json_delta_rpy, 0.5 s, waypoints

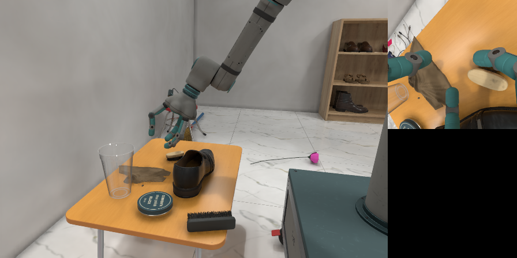R 696 -182 387, 49 17 -85, -81 -27 -52, 66, tips 0 -43 179, 37 22 179, -37 21 179. Camera 377 665 705, 22 -93 -30, -97 -24 1

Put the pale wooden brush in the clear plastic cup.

{"arm": {"position": {"x": -13.4, "y": -8.1, "z": -10.8}, "rotation": {"roll": -1.2, "pitch": 6.0, "yaw": -4.3}, "thumb": {"thumb_x": 0.0, "thumb_y": -0.5, "thumb_z": 0.2}, "index": {"index_x": -0.2, "index_y": 0.2, "index_z": 0.4}, "middle": {"middle_x": -0.4, "middle_y": 0.1, "middle_z": 0.1}}}
